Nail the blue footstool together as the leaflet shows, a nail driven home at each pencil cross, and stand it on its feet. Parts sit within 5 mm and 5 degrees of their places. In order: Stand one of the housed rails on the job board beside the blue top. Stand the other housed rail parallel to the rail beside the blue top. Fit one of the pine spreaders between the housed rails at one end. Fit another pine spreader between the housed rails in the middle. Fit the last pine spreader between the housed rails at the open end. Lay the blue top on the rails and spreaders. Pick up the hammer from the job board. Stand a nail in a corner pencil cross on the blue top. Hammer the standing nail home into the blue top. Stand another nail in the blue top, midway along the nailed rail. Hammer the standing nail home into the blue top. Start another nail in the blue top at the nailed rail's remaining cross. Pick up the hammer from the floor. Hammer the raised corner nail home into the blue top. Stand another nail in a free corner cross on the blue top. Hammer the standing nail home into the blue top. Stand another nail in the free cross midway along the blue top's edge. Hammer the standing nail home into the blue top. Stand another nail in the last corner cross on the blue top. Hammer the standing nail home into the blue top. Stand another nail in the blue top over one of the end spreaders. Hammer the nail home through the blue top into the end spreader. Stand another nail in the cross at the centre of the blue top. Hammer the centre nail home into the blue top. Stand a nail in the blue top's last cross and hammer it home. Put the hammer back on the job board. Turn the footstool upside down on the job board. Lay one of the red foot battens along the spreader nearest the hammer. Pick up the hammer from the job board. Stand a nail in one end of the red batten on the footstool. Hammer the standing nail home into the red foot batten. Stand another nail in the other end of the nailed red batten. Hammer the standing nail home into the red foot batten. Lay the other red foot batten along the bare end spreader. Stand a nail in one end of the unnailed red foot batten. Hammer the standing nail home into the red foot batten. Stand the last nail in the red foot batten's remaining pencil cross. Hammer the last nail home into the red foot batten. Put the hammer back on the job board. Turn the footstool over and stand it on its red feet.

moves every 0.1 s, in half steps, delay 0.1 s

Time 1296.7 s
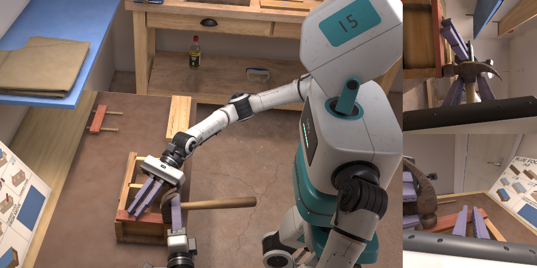C542 R468755443449533421416500554014e551739553 L498742448490492599490401491032e578751367

L505374484509500535500e493482483
L508490498468500504500
L503542503470498491500
L500516500489500497500
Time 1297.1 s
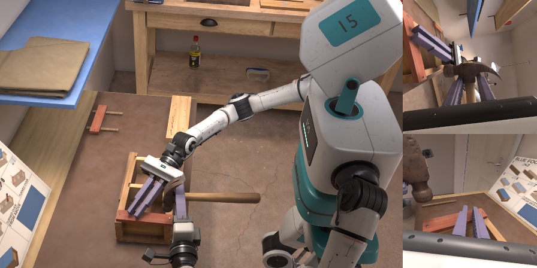C542 R467755443449533421416500554014e551739553 L499731447491499600500400499032e577745361

hold
L497496499500500500500
hold
L500492500504500501500
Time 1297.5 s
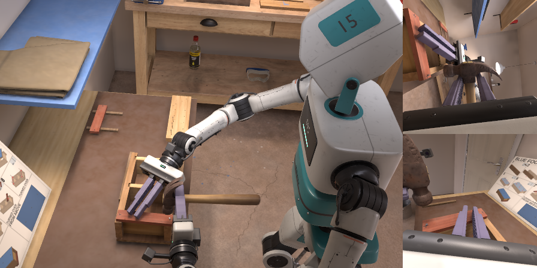C542 R467755443449533421416500554014e551739553 L499732446491500600500400500032e576745361

L499456498528500508500
L498424492548502512500
L498444492536502507500
L498502501508500498500
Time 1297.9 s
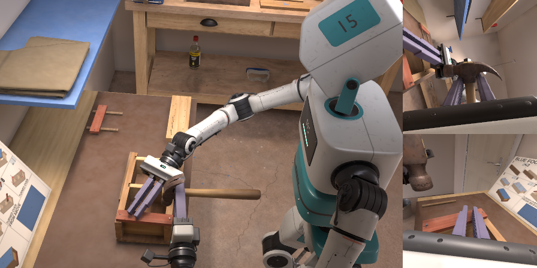C542 R467755443449533421416500554014e551739553 L498721445493476597506403476032e576751368

L491644518471500463500e512494486
L488732527453500437500e508490485
L497550503491500486500e505500496
L509358482526498542500e495504506
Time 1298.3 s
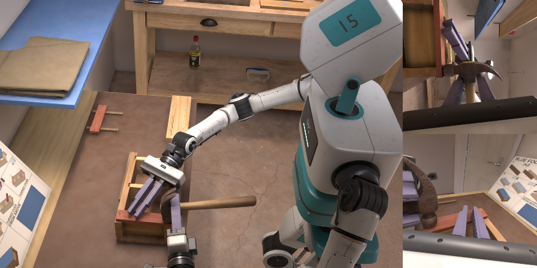C542 R467755443449533421416500554014e551739553 L498742448490493599487401491032e578750366

L508332479535500544500
L508444493511502513500
L491634518476500464500
L483732526455500439500e509494489
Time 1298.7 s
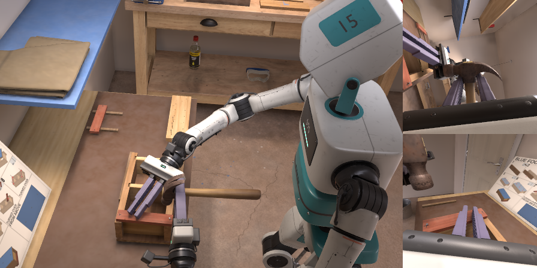C542 R467755443449533421416500554014e551739553 L498734447491486599494401485032e577751367

L497548503492500488500
L510358480526498542500
L507332477537500543500
L506442492511500513500
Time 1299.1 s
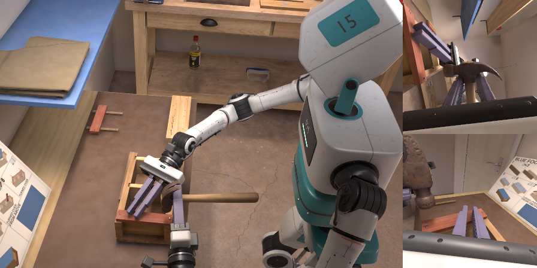C542 R467755443449533421416500554014e551739553 L498722445492477597505403477032e576751368

L493632517474500464500e512492486
L486730528453500439500e507488483
L497548503492500488500e503498497
L509358482526498542500e496504508
